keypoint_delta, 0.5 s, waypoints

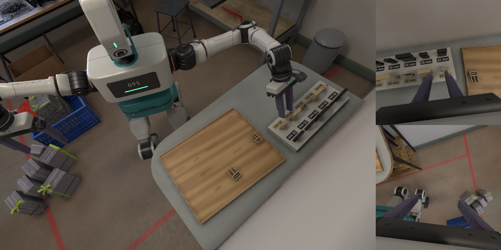R -589 601 289, 0 100 0, -97 0 -23, 128. L 335 734 458, 28 90 -33, -77 1 -64, 40. Base. Camera 833, -9 87 49, 99 11 0

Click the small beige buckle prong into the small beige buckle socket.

R500500500500500500500500500 L445525365417521598418521597 B500500500
